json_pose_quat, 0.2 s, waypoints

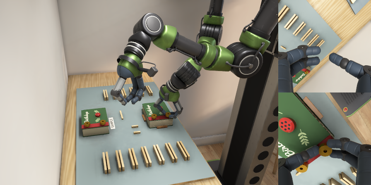R 387 29 878, -2 2 -100, -80 60 3, 14, tips 0 -17 129, 12 13 129, -12 15 130. L 618 267 1112, 12 18 -98, 75 63 21, 16, tips 0 17 129, 12 -16 131, -12 -16 131. Base. Camera 726 867 1484, -21 -85 -48, -97 23 1
{"right": {"position": [0.387, 0.029, 0.878], "rotation": [0.002, 0.447, -0.894, -0.014], "gripper": 0.014, "thumb": [0.000, -0.017, 0.129], "index": [0.012, 0.013, 0.129], "middle": [-0.012, 0.015, 0.130]}, "left": {"position": [0.618, 0.267, 1.112], "rotation": [0.017, 0.419, 0.902, 0.108], "gripper": 0.016, "thumb": [0.000, 0.017, 0.129], "index": [0.012, -0.016, 0.131], "middle": [-0.012, -0.016, 0.131]}, "base": [0.000, 0.000, 0.000]}

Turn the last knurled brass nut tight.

{"right": {"position": [0.388, 0.029, 0.879], "rotation": [-0.002, 0.578, -0.816, -0.006], "gripper": 0.001, "thumb": [0.000, -0.008, 0.124], "index": [0.012, 0.008, 0.127], "middle": [-0.012, 0.008, 0.127]}, "left": {"position": [0.618, 0.266, 1.113], "gripper": 0.015, "thumb": [0.000, 0.016, 0.129], "index": [0.012, -0.015, 0.130], "middle": [-0.012, -0.016, 0.130]}}
